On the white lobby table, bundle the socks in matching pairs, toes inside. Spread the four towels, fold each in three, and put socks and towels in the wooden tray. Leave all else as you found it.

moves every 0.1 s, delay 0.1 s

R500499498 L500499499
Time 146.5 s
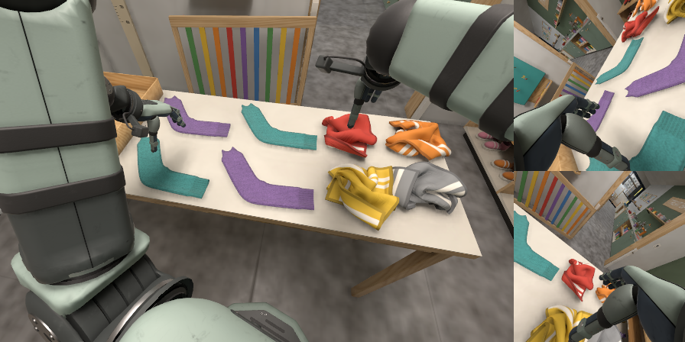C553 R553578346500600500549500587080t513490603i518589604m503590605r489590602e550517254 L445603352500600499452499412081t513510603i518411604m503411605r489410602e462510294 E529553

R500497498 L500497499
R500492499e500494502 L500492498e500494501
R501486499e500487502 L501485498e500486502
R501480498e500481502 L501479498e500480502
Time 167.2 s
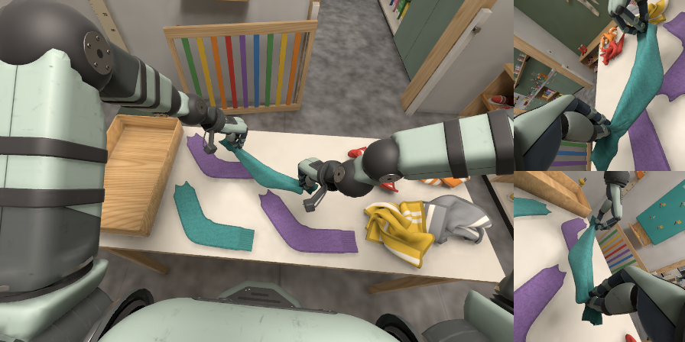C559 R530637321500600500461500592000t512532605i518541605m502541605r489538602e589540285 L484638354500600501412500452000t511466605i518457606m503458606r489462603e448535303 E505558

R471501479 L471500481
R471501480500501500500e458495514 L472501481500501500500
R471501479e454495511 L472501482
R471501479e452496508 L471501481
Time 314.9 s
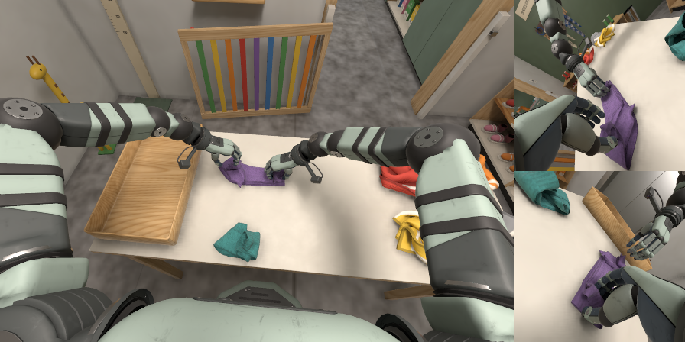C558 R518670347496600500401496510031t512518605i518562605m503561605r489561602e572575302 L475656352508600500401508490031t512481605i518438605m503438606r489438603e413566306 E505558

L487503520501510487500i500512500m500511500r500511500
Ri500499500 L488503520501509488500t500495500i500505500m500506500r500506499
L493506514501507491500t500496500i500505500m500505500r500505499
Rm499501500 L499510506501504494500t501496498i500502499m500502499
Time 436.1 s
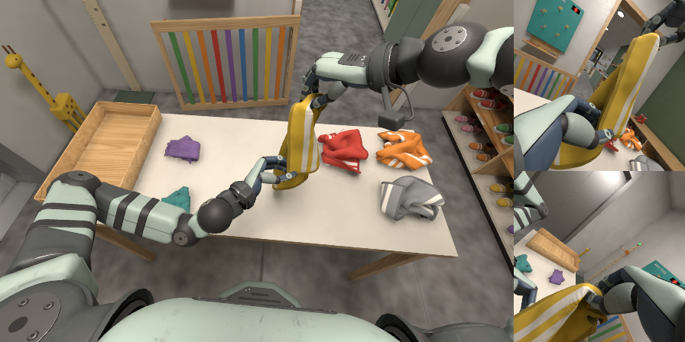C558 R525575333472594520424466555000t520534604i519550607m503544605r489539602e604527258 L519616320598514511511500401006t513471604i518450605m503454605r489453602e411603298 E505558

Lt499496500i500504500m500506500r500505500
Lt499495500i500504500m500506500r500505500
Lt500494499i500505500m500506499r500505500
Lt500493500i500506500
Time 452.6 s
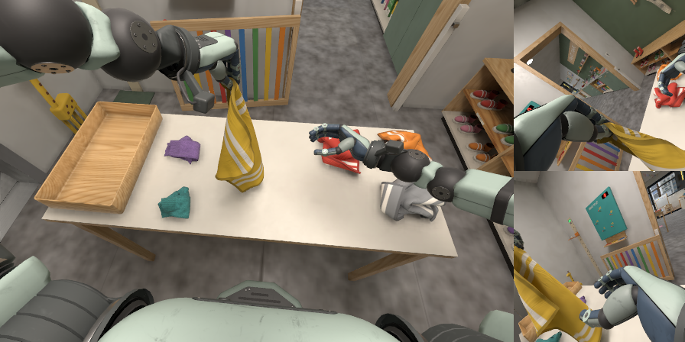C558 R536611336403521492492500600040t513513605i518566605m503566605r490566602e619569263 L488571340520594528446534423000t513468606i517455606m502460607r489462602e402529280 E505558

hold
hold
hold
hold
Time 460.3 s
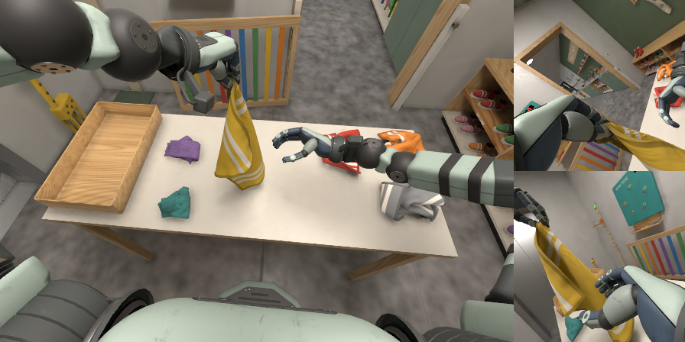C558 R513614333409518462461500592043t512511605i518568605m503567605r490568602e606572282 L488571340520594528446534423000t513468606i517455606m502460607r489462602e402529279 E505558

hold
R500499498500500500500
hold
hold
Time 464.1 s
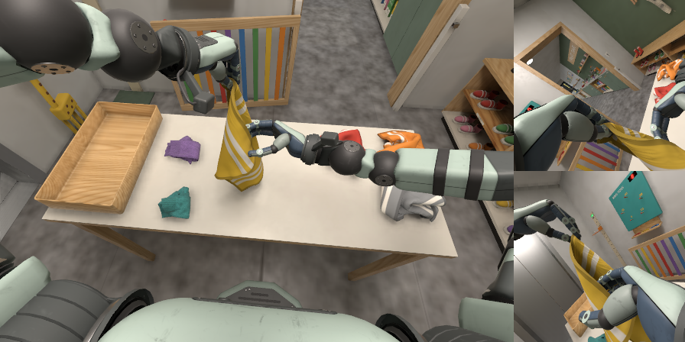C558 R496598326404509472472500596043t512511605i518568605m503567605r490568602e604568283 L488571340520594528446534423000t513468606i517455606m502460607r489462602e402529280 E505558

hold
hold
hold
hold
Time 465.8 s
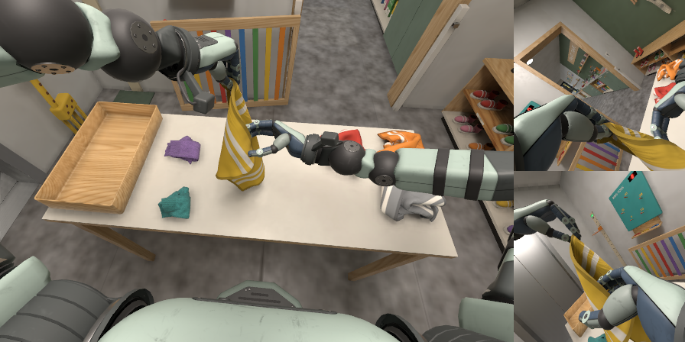C558 R496598326405509471471500596043t512511605i518568605m503567605r490568602e604568284 L488571340520594528446534423000t513468606i517455606m502460607r489462602e402529280 E505558

R503516499500494500500
R503516499500493500500
R502516499500493500500
R501515499500494500500
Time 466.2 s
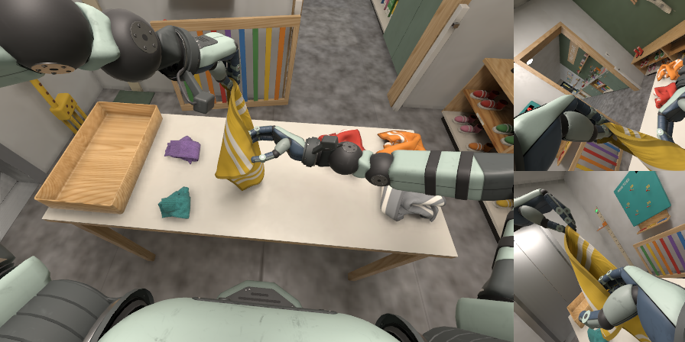C559 R497605326408509462462500593043t512511605i518568605m503567605r490568602e602572286 L488571340520594528446534423000t513468606i517455606m502460607r489462602e402529279 E505558

R502515498501493500500
R502516498501493500500
R502516499500493500500
R502515499500494500500
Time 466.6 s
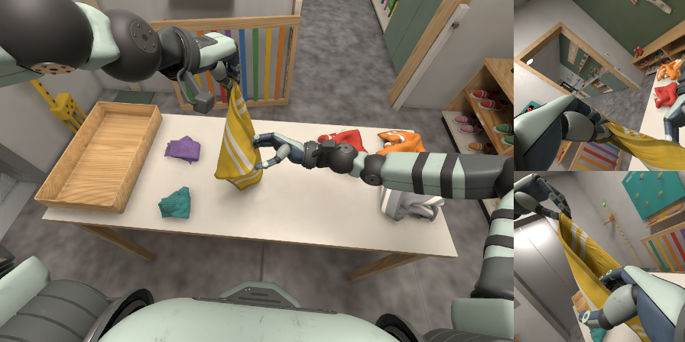C558 R498611325411509455454500589043t512511605i518568605m503567605r490568602e600575287 L488571340520594528446534423000t513468606i517455606m502460607r489462602e402529279 E505558

R501509499
R500503498500499500500
R500499498
hold
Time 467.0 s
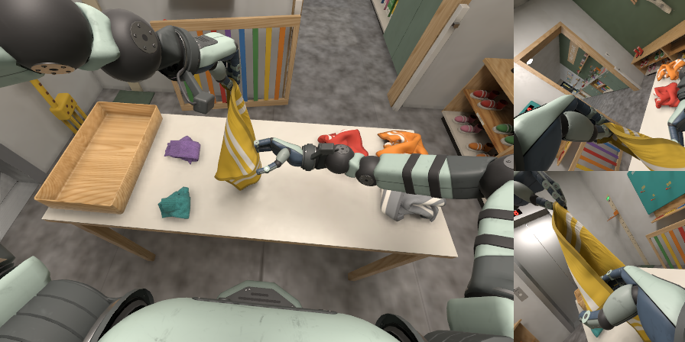C559 R499615325414509450450500586043t512511605i518568605m503567605r490568602e598577288 L488571340520594528446534423000t513468606i517455606m502460607r489462602e402529279 E505558

hold
hold
hold
hold
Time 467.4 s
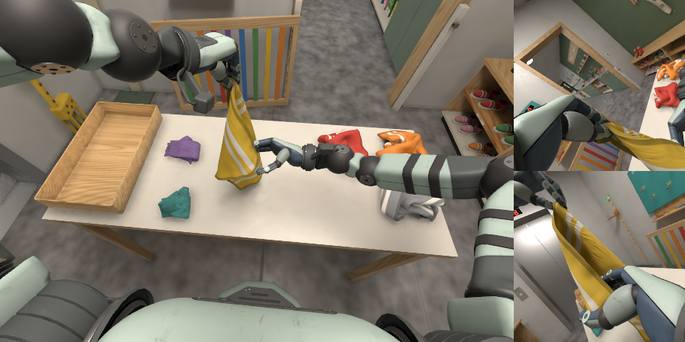C559 R499615325414509450450500586043t512511605i518568605m503567605r490568602e598577289 L488571340520594528446534423000t513468606i517455606m502460607r489462602e402529279 E505558

hold
hold
hold
hold
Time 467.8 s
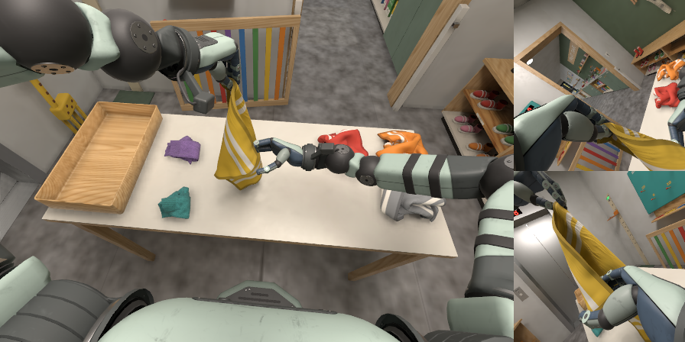C559 R499615325414509450450500586043t512511605i518568605m503567605r490568602e598577288 L488571340520594528446534423000t513468606i517455606m502460607r489462602e402529279 E505558

hold
hold
hold
hold
R500500500t500503500i500498500m500498500r500498500
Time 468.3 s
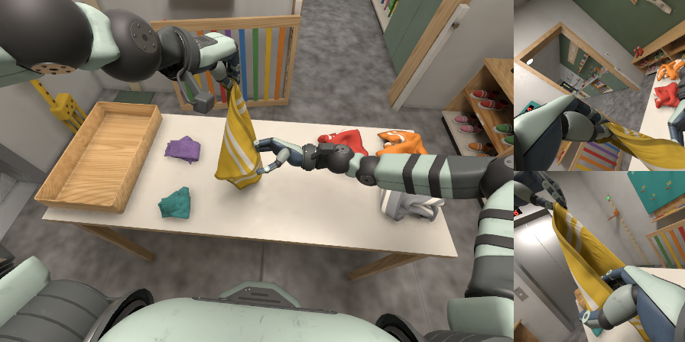C559 R499615325414509450450500586043t512511605i518568605m503567605r490568602e598577288 L488571340520594528446534423000t513468606i517455606m502460607r489462602e402529279 E505558

R499501501t500506500i500495501m500495501r500495500
R499501502i500495500m500495500
R499500502t500505500i500495500m500495500r500495500
R499500501t500505500i500494500m500494500r500495500
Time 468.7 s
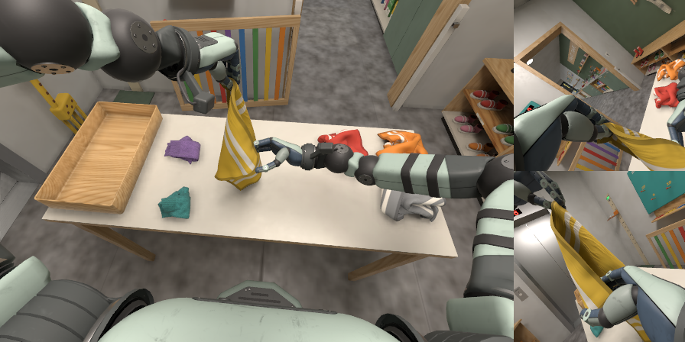C559 R498615326414509450449500586035t512516605i518564606m503564605r490564602e598577289 L488571340520594528446534423000t513468606i517455606m502460607r489462602e402529279 E505558

R499501501r500495500
R499501501t500505500i500495500m500495500r500495500
R499500501t500505500i500494500m500495500r500495500
R499500502t500505500i500494500m500495500r500495500
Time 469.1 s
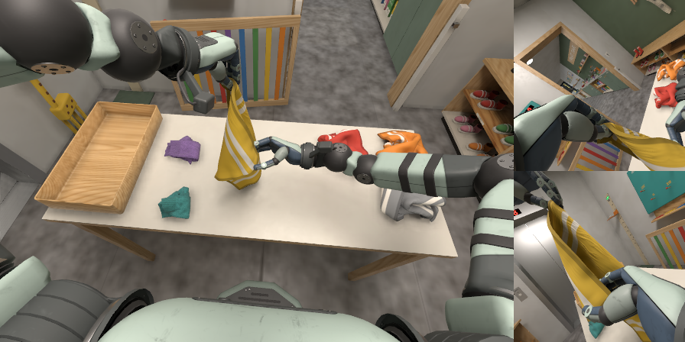C559 R498616327414509450450500586025t513520605i518558605m503558605r490558602e597578289 L488571340520594528446534423000t513468606i517455606m502460607r489462602e402529279 E505558

R499501502t500505500i500494500m500495500r500495500
R499501502t500505500i500494500m500494500r500495500
R499500501t500505500i500494500m500494500r500495500
R499500501t500506500i500494500m500494500r500495500
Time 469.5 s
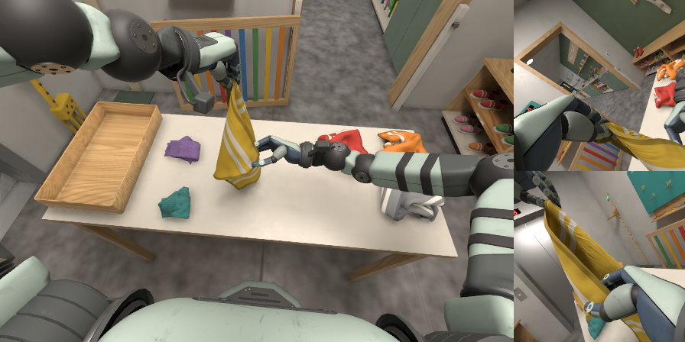C559 R498617328414509450450500586012t513526605i518551606m503551605r490552602e596579290 L488571340520594528446534423000t513468606i517455606m502460607r489462602e402529279 E505558

R500500501t500506500i500494500m500494500r500495500
R500500500t500506500i500494500m500494500r500495500
Rt500506499i500493498m500494499r500495500
R500500499t500508499i500493498m500494499r500495500
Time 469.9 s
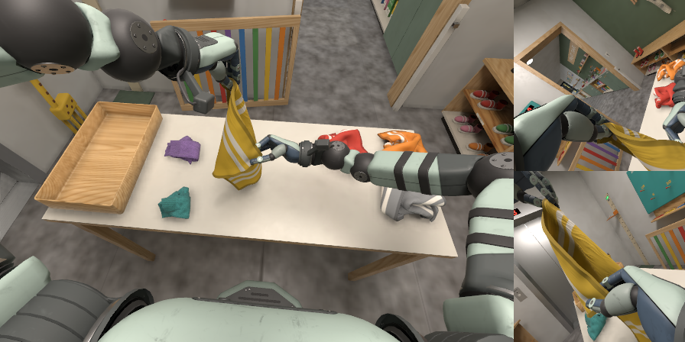C559 R497617329414509450450500586001t513531605i518545606m503544606r490546602e595579290 L488571340520594528446534423000t513468606i517455606m502460607r489462602e402529279 E505558

Rt500510498i500494498m501497499r500494500
Rt502522492i498488495m501494497r500495500
Rt504532484i497482491m501490494
Rt504535482i498479490m501489494
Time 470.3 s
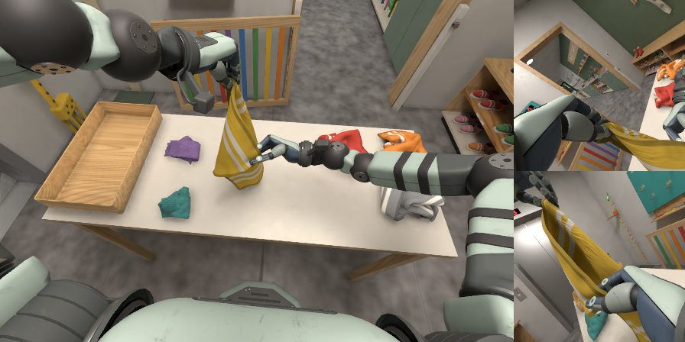C559 R497617329414509450450500586000t512532606i517543606m503543606r490540602e595579290 L488571340520594528446534423000t513468606i517455606m502460607r489462602e402529279 E505558

hold
hold
hold
hold
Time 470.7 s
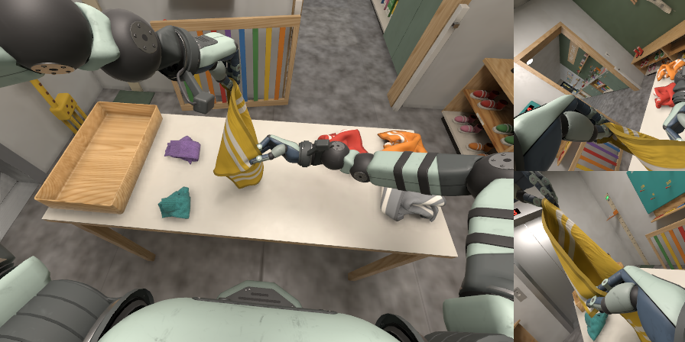C559 R497617329414509450450500586000t512533606i518543606m502542606r490538602e595579290 L488571340520594528446534423000t513468606i517455606m502460607r489462602e402529279 E505558

hold
hold
hold
hold
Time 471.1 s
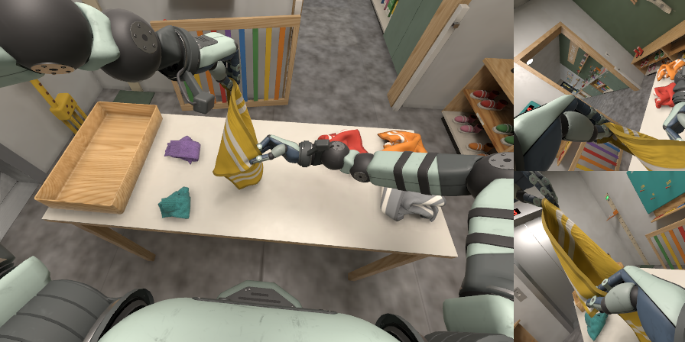C559 R497617329414509450450500586000t512533606i518543606m503542606r490538602e595579290 L488571340520594528446534423000t513468606i517455606m502460607r489462602e402529279 E505558

hold
hold
hold
hold
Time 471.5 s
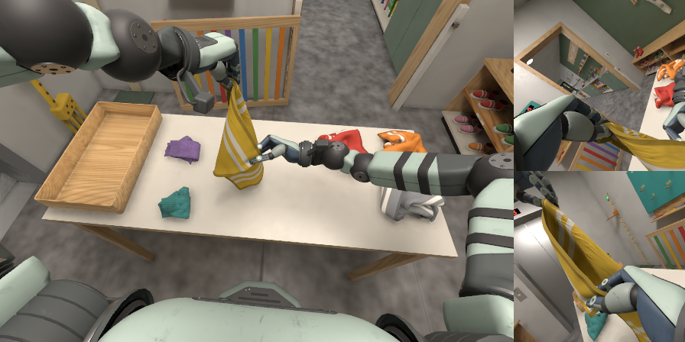C559 R497617329414509450450500586000t512533606i518543606m503542606r490538602e595579290 L488571340520594528446534423000t513468606i517455606m502460607r489462602e402529279 E505558

hold
hold
hold
hold
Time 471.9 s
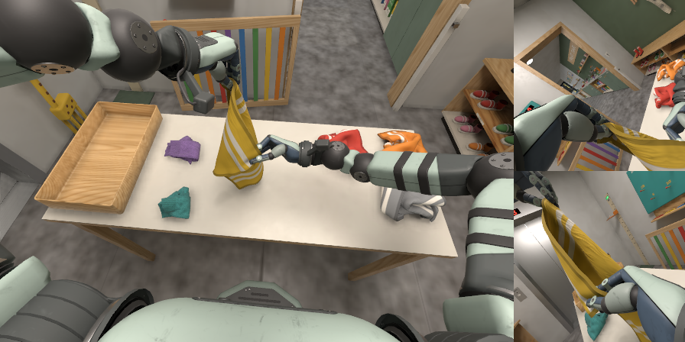C559 R497617329414509450450500586000t512533606i518543606m503542606r490538602e595579290 L488571340520594528446534423000t513468606i517455606m502460607r489462602e402529279 E505558

hold
hold
R507494501502503495500 L500499500
R514489504504506489500 L500499502500499500500
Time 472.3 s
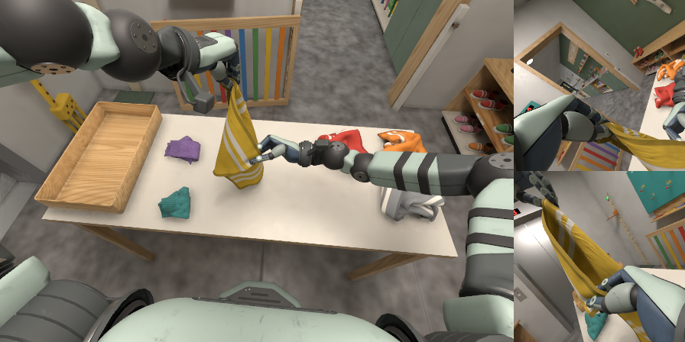C559 R498617329414509450450500586000t512533606i518543606m503542606r490538602e595579290 L488571340520594528446534423000t513468606i517455606m502460607r489462602e402529279 E505558

R517486505505508487500 L500499503501498500500
R516487505505508487500 L500499503501498499500
R516487505505508487500 L499499504501498499500
R516487506505508487500 L499499504501498500500
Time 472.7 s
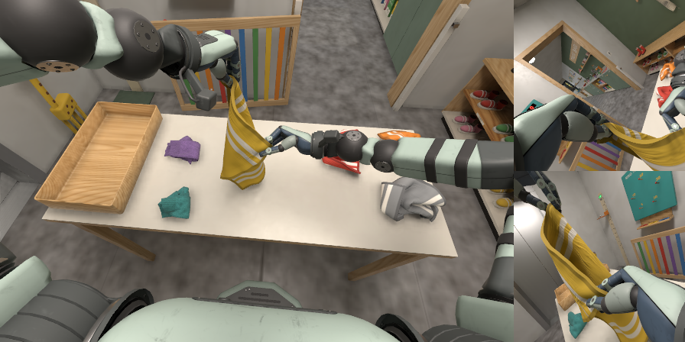C558 R504612332412529461460502592000t512533606i518543606m503542606r490538602e601566286 L488571342520594529448535422000t513468606i517455606m502459607r489462602e402529280 E505558

R516487506505508486500 L499500504501498500500
R516488505505508486500 L499500504501498500500
R516487505505508487500 L499499504501498499500
R515488505505508487500e503480487 L499499503501498499500
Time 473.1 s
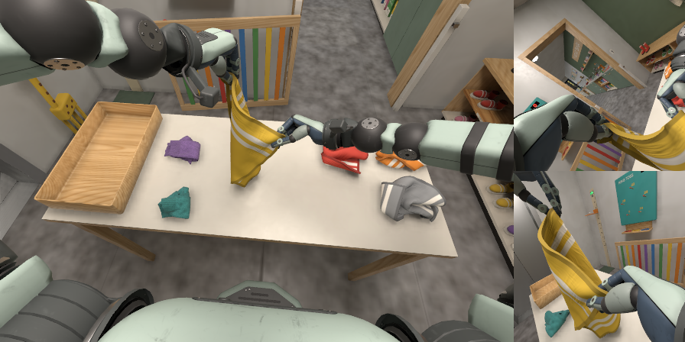C558 R512607336417550476474502596000t512533606i518543606m503542606r490538602e604552278 L487571345519593531451537421000t513468606i517455606m502459607r489462602e404528281 E505558

R515487506505508487500 L499499503501498500500
R515487506505508487500 L499499504501498500500
R512485508507506487500 L500500506501497499500
R508483510509505486500 L499502509501496499500
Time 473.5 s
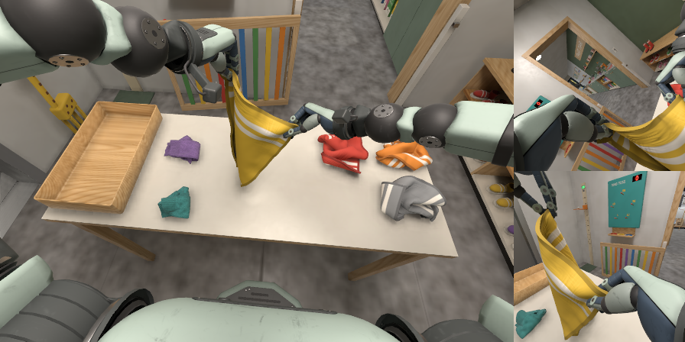C558 R518602339424564488484499599000t512533606i518543606m503542606r490538602e605545274 L487570347519593533453538420000t513468606i517455606m502460607r489462602e404528281 E505558

R506483511510504486500 L499502510502496499500
R506483511510504486500 L499502511502496499500
R507482511510505487500 L499502510502496499500
R506482512510505487500 L499502510502496500500
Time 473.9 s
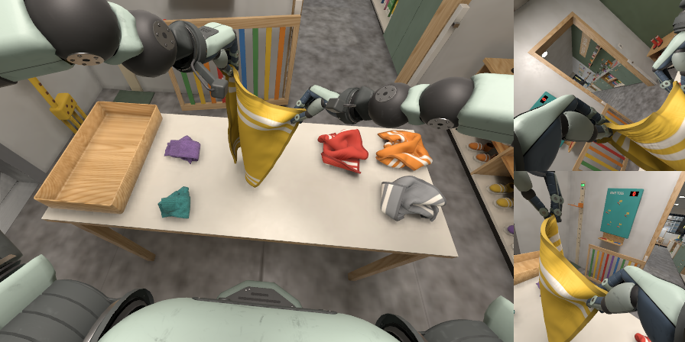C559 R522596345439579503489488599000t512533606i518543606m502542606r490538602e601535271 L487572352518592536458540418000t512468606i517455606m502460607r489462602e406528283 E505558

R506483511510504487500 L499502510502497500500
R506482511510504486500 L499502511502497499500
R506483511510505487500 L499503510501496499500
R506483512510505487500 L499503510501496499500
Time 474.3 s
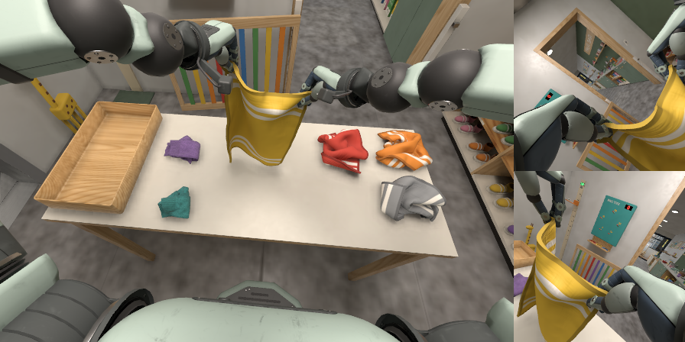C559 R526588351458589520492475596000t512533605i518543606m502542606r490538602e593525269 L486573357517591539463542417000t512468606i517455606m502460607r489462602e409528286 E505558

R507483512510504487500 L499502510502496499500
R507483511510504487500 L499502510502496499500
R506484511510505487500 L500502510502496499500
R506483512510505486500 L500502510502496499500
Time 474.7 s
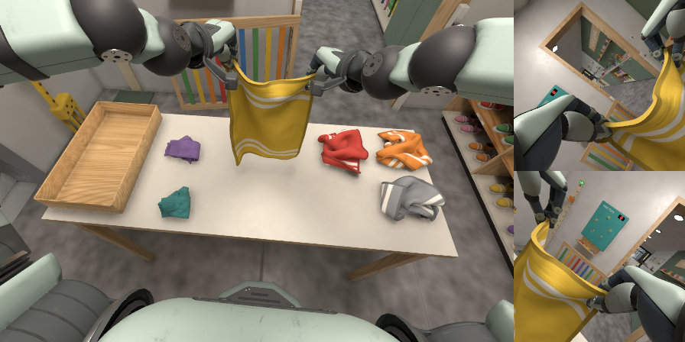C559 R529582356475591533492464593000t512533605i518543606m502542606r490538602e587520268 L486574362515590542468544416000t512468606i517455606m502460607r489462602e411529287 E505558

R507484512509505487500 L499502510502496499500
R507485513509504488500 L499502512502496499500
R505492520507504492500 L501502520501497500500
R504499529503504497500 L503502529501497500500e514508516
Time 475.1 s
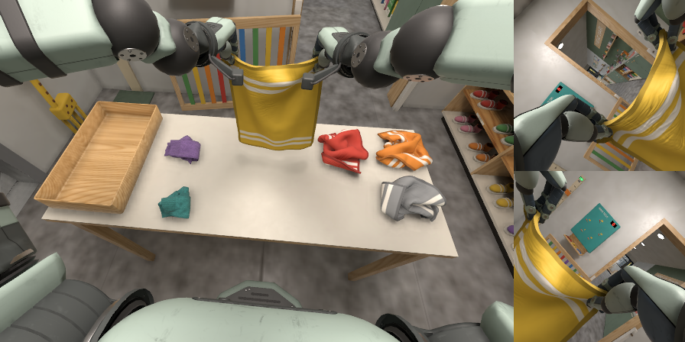C558 R533575363494589546491453588000t512533605i518543606m502542606r490538602e579515268 L486575368514588545474547416000t512468606i517455606m502460607r489462602e414529290 E505558

R504503534501504500500 L505502534502496500500e517509518
R503504535501503500500 L504503535502496499500
R503503534502503500500 L504502533501497499500
R503502532502504500500 L504501531501497500500
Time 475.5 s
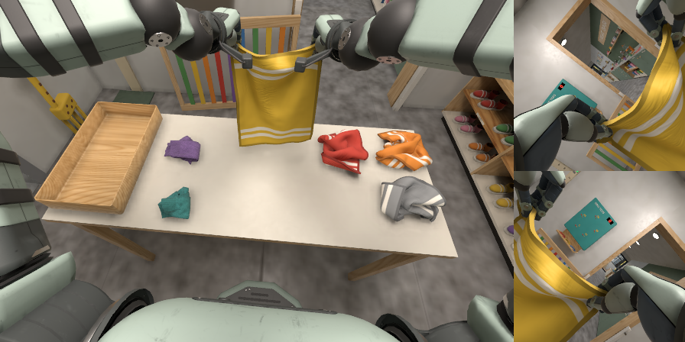C559 R534577377497588548495452588000t512533605i518543606m502542606r490538602e572519276 L487577382512588547478548415000t512468606i517455606m502460607r489462602e420532296 E505558

R503501531502504500500e487519523 L504501531502496500500
R502501530502503500500 L504501531502496500500
R502501519 L502501520
R501500506
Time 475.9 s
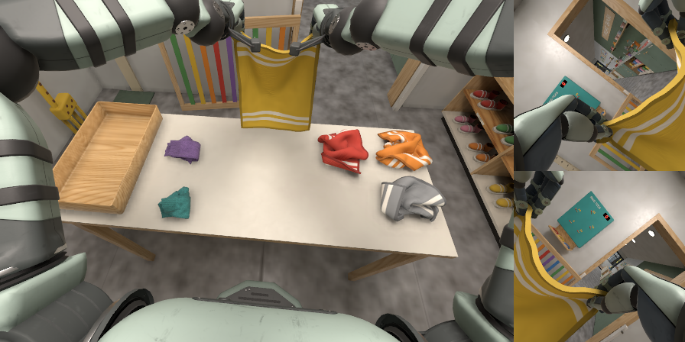C559 R535578391500587550499450587000t512533605i518543606m502543606r490538602e566526285 L489578396510587549482549415000t512468606i517455606m502460607r489462602e431536302 E505558

R500498498 L500498497
hold
hold
hold
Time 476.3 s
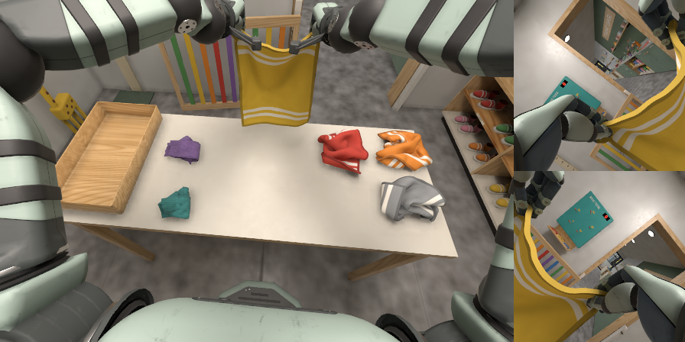C559 R535578391500586550499450586000t512533605i518543606m502543606r490538602e566526286 L489578396510587549482550415000t512468606i517455606m502460607r489462602e431536302 E505558

R501501500
R501500500 L501500500
hold
R501499498 L500499498
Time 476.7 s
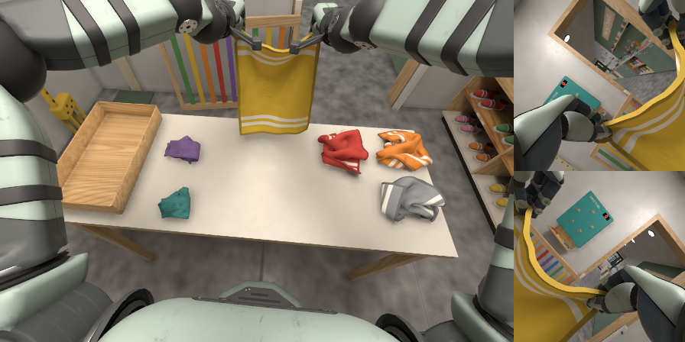C559 R536578392500587550499450587000t512533605i518543606m502543606r490538602e566526285 L489578396510587549482550415000t512468606i517455606m502460607r489462602e431536302 E505558

hold
hold
hold
hold
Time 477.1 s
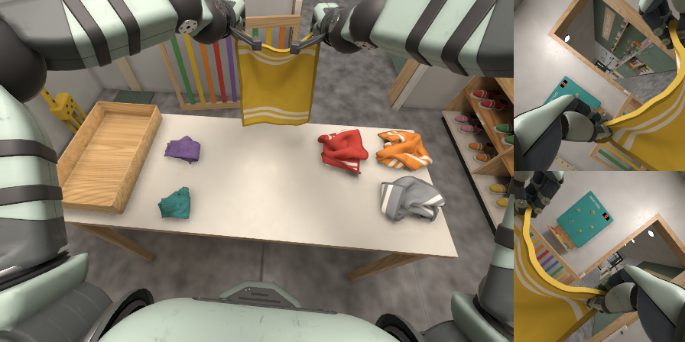C559 R536578392500587550499450586000t512533605i518543606m502543606r490538602e566526286 L489578396510587549482550415000t512468606i517455606m502460607r489462602e431536302 E505558

hold
hold
hold
hold
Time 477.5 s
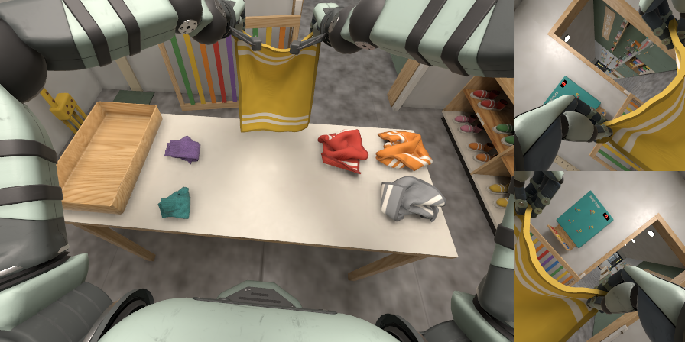C559 R536578392500587550499450587000t512533605i518543606m502543606r490538602e566526286 L489578396510587549482550415000t512468606i517455606m502460607r489462602e431536302 E505558

hold
hold
hold
hold
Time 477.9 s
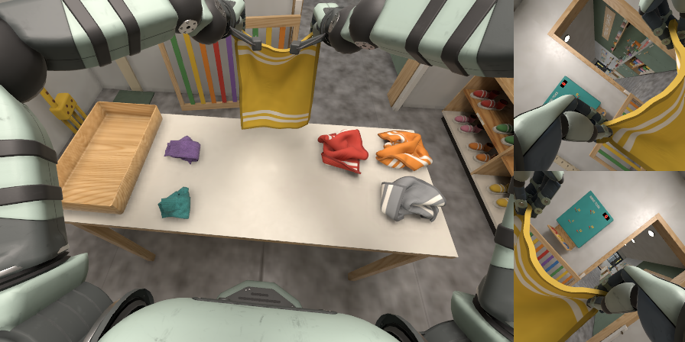C559 R536578392500587550499450587000t512533605i518543606m502543606r490538602e566526286 L489578396510587549482550415000t512468606i517455606m502460607r489462602e431536302 E505558

hold
hold
hold
hold
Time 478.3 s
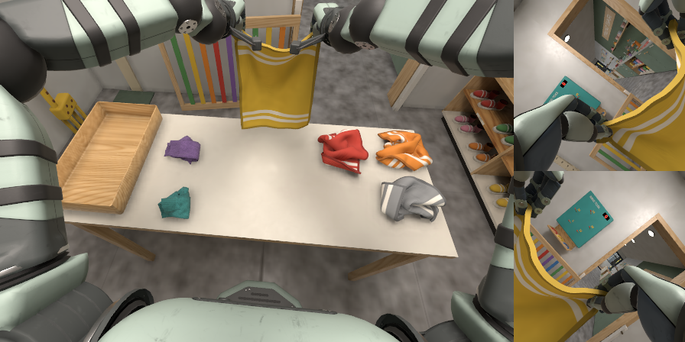C559 R536578392500587550499450587000t512533605i518543606m502543606r490538602e566526286 L489578396510587549482550415000t512468606i517455606m502460607r489462602e431536302 E505558

hold
hold
hold
hold
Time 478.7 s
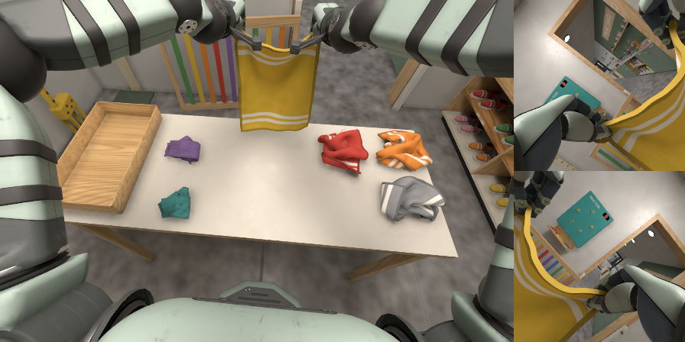C559 R536578392500587550499450587000t512533605i518543606m502543606r490538602e566526286 L489578396510587549482550415000t512468606i517455606m502460607r489462602e431536302 E505558

hold
hold
hold
hold
